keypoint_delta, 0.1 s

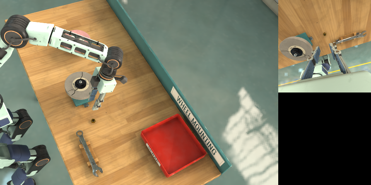R -52 1164 690, -25 96 -13, 41 -2 -91, 40. Camera 1324, 11 83 54, 99 -13 0

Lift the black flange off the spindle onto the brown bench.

R466480529524506520525507510
